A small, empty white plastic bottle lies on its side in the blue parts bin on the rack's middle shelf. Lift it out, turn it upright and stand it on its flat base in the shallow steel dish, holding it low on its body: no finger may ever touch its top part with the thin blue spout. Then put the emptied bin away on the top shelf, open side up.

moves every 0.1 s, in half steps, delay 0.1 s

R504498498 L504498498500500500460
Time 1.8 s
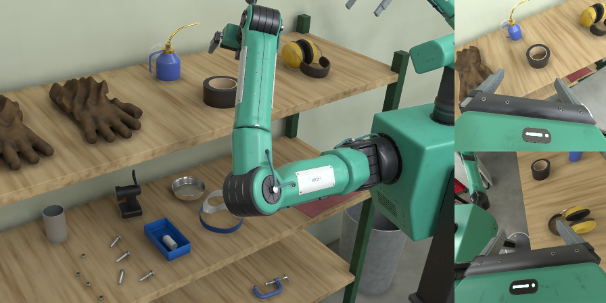C530 R610612676441568456446507584110e713631682 L506618582477563574596526508110e516650477

L504504498498500498460
L500514496496498496460
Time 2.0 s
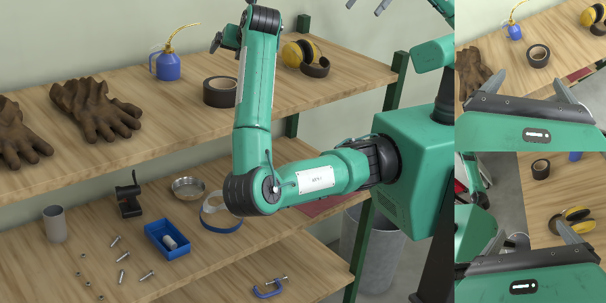C530 R610611676441568456446507584110e713631682 L506618582477563574596525508093e516650477

L495534492494494492461
L491556489489492489500
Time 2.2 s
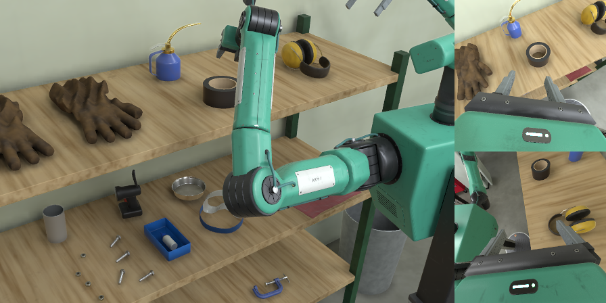C530 R610611676441568456446507584110e713631682 L506620582478565572597524508054e516650477

L489576483483490483500
L487592479479486479500
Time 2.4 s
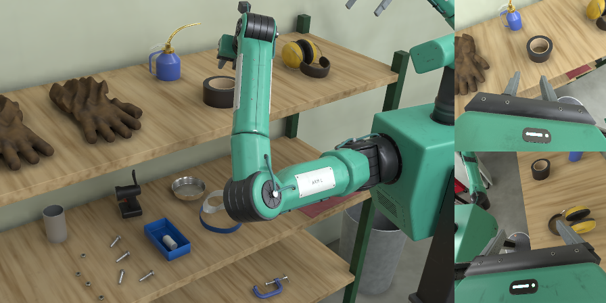C530 R610611676441568456446507584110e713631682 L504627581479570569598519510043e516653476

L490602473479482477500
L494604470478482475500
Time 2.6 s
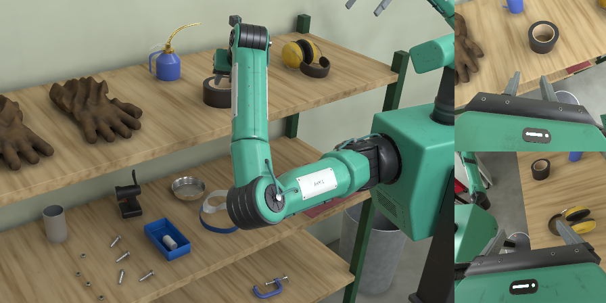C530 R610611676441568456446507584110e713631682 L502638579481576562598512514043e518654473

L500604466478480475500
L502604464481478477500
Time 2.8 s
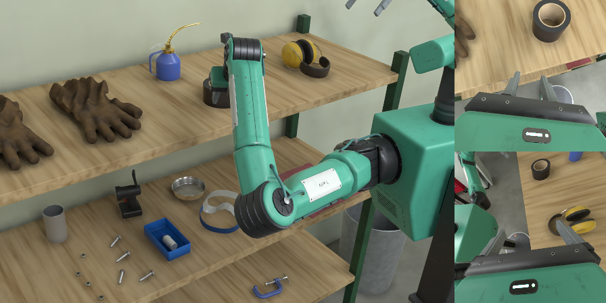C530 R610611676441568456446507584110e713631682 L502650575485583554598504521043e522655470

L506604462481478477500
L510604461483478477500
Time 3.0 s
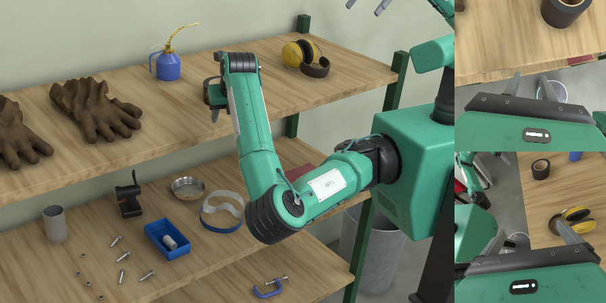C530 R610611676441568456446507584110e713631682 L502661572488587547596498529043e527655466

L513602459483476479500
L515600459483476479500
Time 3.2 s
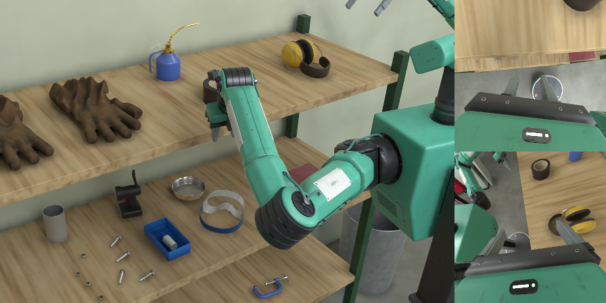C530 R610611676441568456446507584110e713631682 L502673568492591541593491537043e531655462

L519600459483476481500
L521600457483476481500
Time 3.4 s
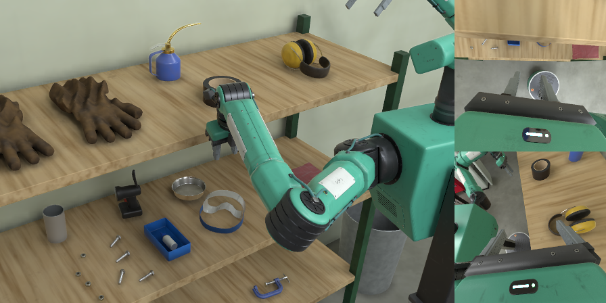C530 R610611676441568456446507584110e713631682 L504684563496594534588487546043e536653459

L521598459481476481500
L522598461481476483500e512480499
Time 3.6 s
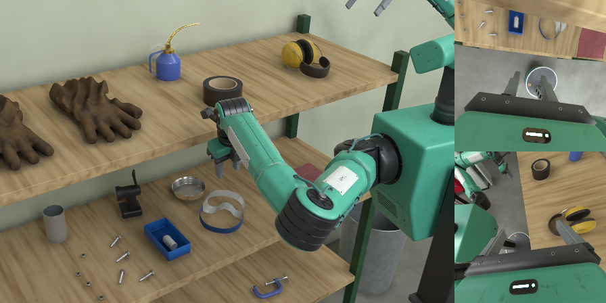C530 R610611676441568456446507584110e713631682 L506695559500596528582484554043e540652457

L518600463479476485500e497482508
L516602467477478485500e479480517
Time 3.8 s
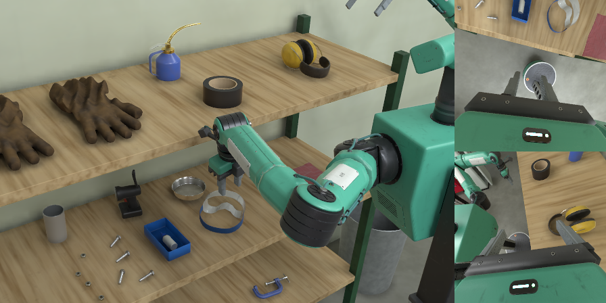C530 R610611676441568456446507584110e713631682 L507703556503597523578483560043e542649457

L510604475475480486500e454480535
R504500500 L505606482471482486500e431486548
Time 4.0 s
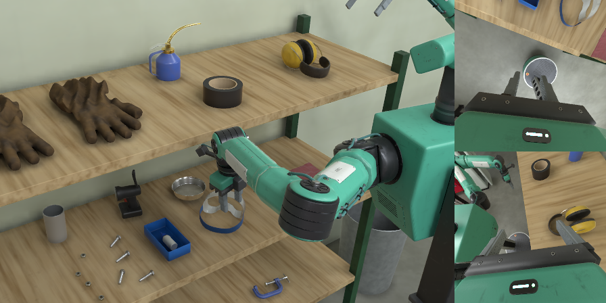C530 R610611676441568456446507584110e713631682 L509717552508599513570485570043e541647459

L497604490467486486500e410498562
L488600499467490488500e397518577
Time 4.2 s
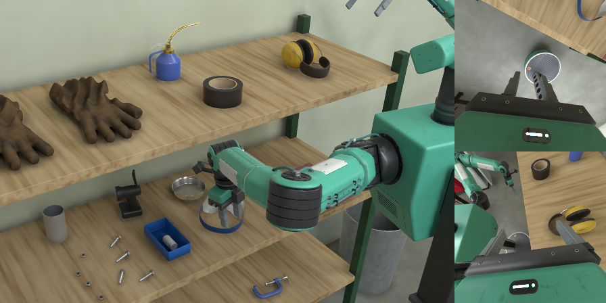C530 R610612676441568456446507584110e713631682 L509729550513599502565489576043e534646463

L481596511467494490500
L473592522467498490500
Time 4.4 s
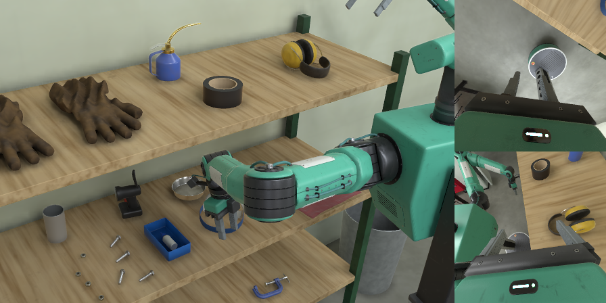C530 R610612677441568456446507584110e713631682 L507740551518598491562496578043e523647471

L464584532467502490500
L457574543471506492500
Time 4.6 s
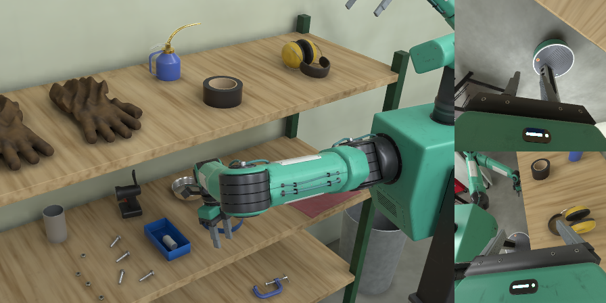C530 R610612676441568456446507584110e713631682 L504750553522595479562503579043e512652481

L449562553477508491500
L444552562484510493500
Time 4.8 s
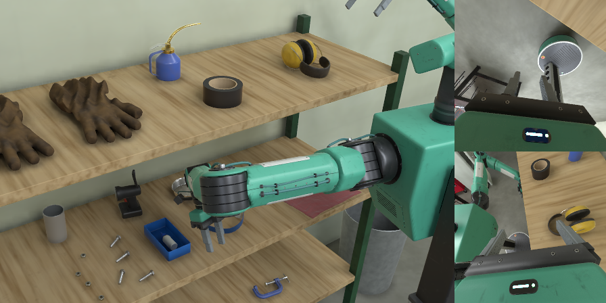C530 R610612677441568456446507584110e713631682 L499758558525592469564509577043e502661492

L440540568490514495500
L436530572496516494500
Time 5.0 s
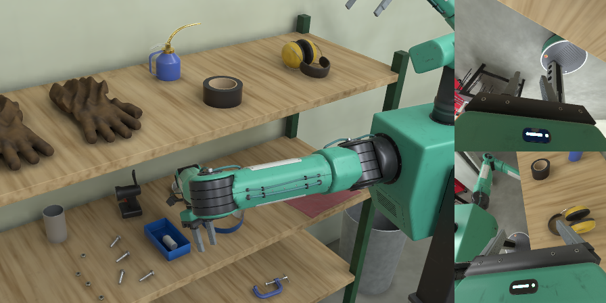C530 R610612677441568456446507584110e713631682 L492763565527589463567511574043e496670502

L435522576500516494500
L433514580504516496500
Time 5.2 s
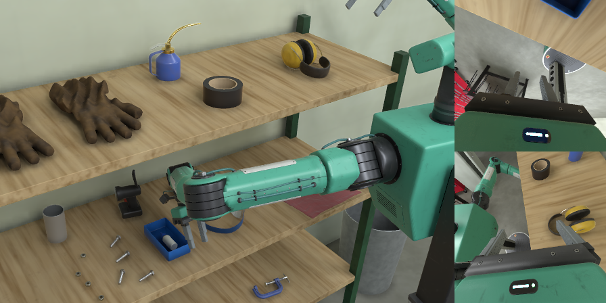C530 R610612676441568456446507584110e713631682 L485767573527587460571510569043e492678510

L433510580508516495500
L433506580512516495500e489542583
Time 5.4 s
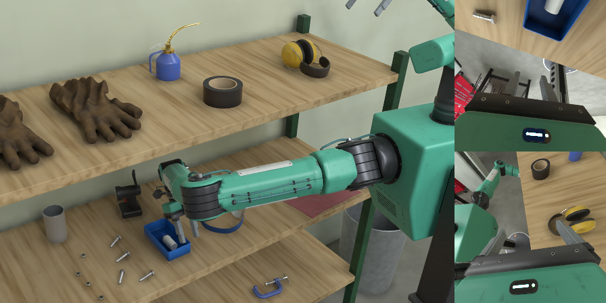C530 R610612677441568456446507584110e713631682 L478768582527587459575507565043e490685519

L439508574512514495500e493530579
L448512563510512497500e497530574
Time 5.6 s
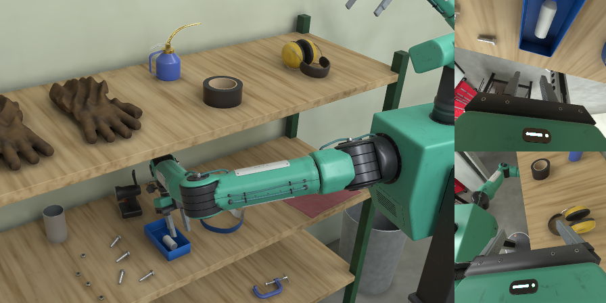C530 R610612676441568456446507584110e713631682 L471770591527588461579503561043e489689527

L465514544
L480514525504504502500
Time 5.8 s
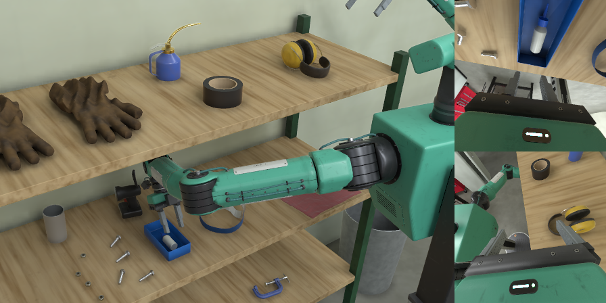C530 R610612677441568456446507584110e713631682 L466772597527589463581500558043e489692535

L491508511
hold
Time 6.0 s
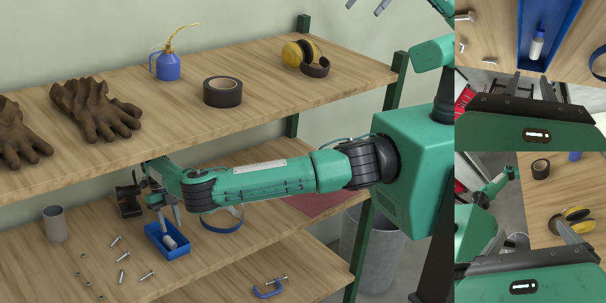C530 R610612677441568456446507584110e713631682 L464774600526589463582500558043e489694539

hold
hold
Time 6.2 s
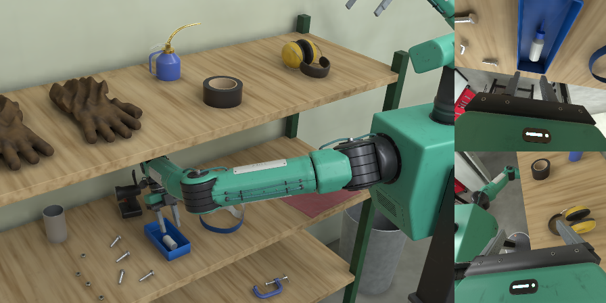C530 R610612676441568456446507584110e713631682 L464774600526589463582500558043e489695540

hold
hold
hold
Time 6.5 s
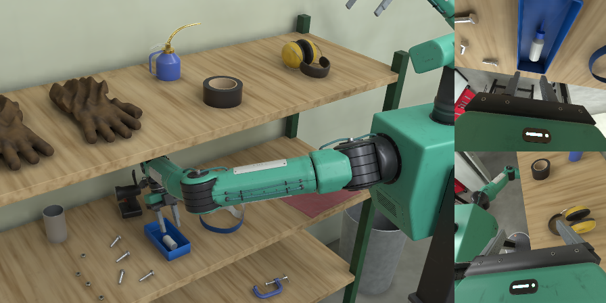C530 R610612676441568456446507584110e713631682 L464774600526589463582500558043e489695540

L504494498
hold
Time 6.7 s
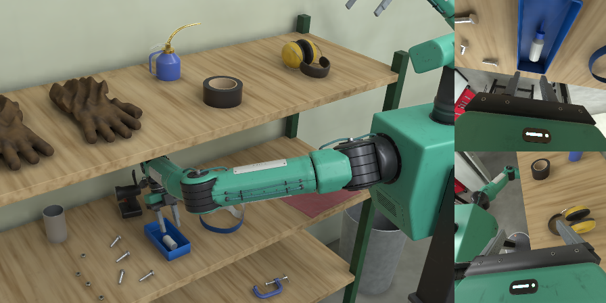C530 R610612677441568456446507584110e713631682 L464774600526589463582500558043e489695540

hold
hold
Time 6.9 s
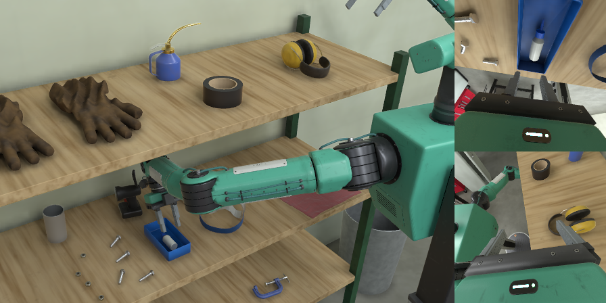C530 R610612676441568456446507584110e713631682 L464773600526590463582500558043e489694539

L502498500
L502506502
L500516506
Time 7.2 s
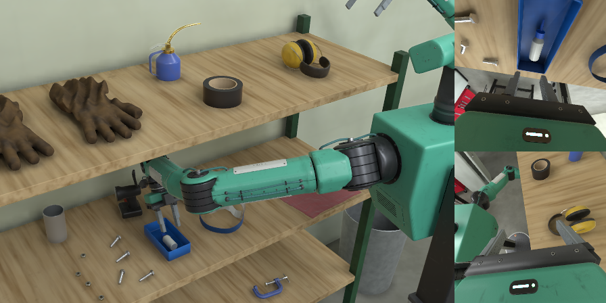C530 R610612676441568456446507584110e713631682 L464774600526590464582500558043e489694539

L499534510
L499550514500498500500
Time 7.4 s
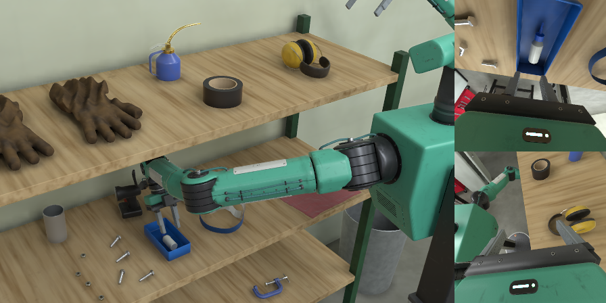C530 R610612676441568456446507584110e713631682 L463776601526590464582500558043e489695541

L499556512
L501552508
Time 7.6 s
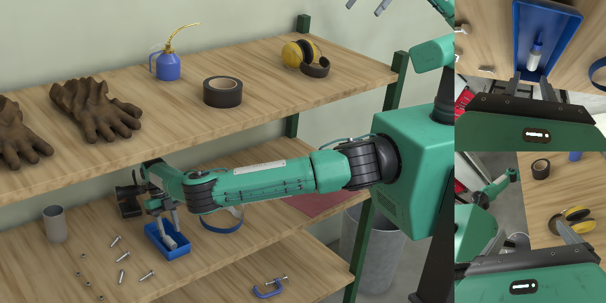C530 R610612676441568456446507584110e713631682 L463782602526589464581500558043e490698544

L500540504
L502530502
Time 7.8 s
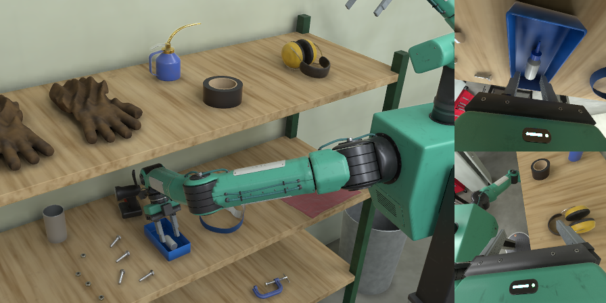C530 R610612677441568456446507584110e713631682 L463788603526589464581500558043e491701547

L504522500
L502516498
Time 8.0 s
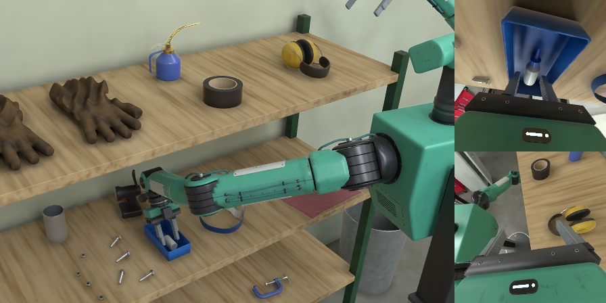C530 R610612676441568456446507584110e713631682 L463791603526589464581500558043e491703549

L502508500
hold
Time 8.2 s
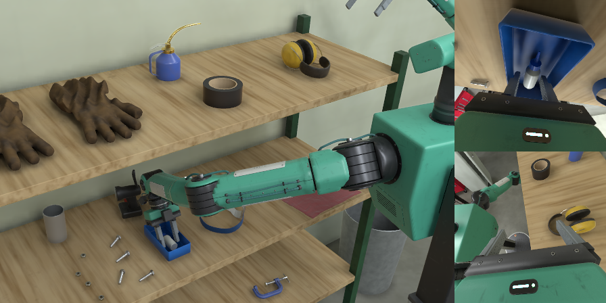C530 R610612676441568456446507584110e713631682 L462793603526589464581500558043e492704550

hold
L504496498500500500497
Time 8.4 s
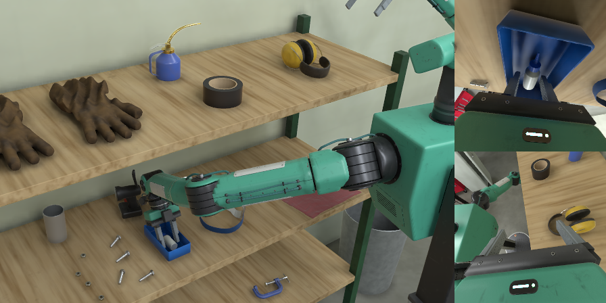C530 R610612676441568456446507584110e713631682 L463793604526589464581500558043e492705550

L504496498500500500496
hold
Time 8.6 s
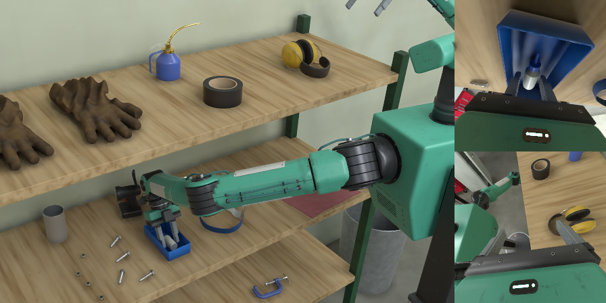C530 R610612676441568456446507584110e713631682 L463793604526589464581500558039e492704550

L502498498500500500497
hold
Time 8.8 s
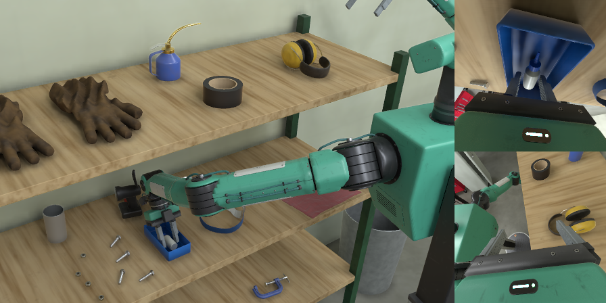C530 R610612676441568456446507584110e713631682 L463793603526589464581500558039e492704550

L502498500500500500497
hold
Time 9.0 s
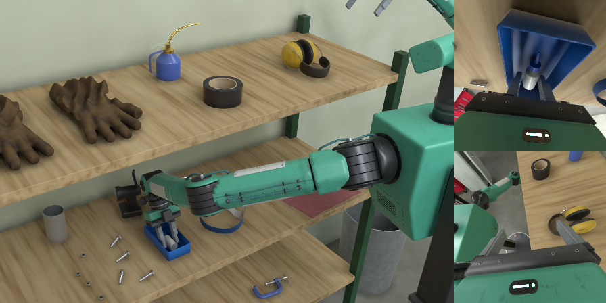C530 R610612676441568456446507584110e713631682 L463793603526589464581500558033e492705550

L504496498500500500497
hold
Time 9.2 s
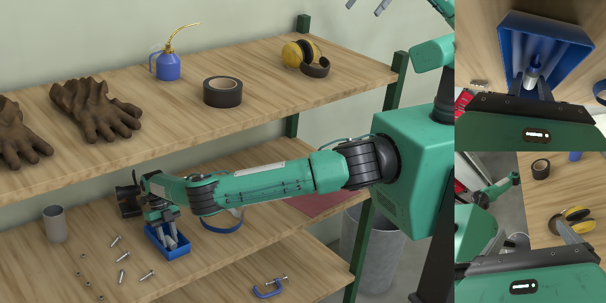C530 R610612676441568456446507584110e713631682 L463793604526589464581500558030e492705550

L502496498500500502497
hold
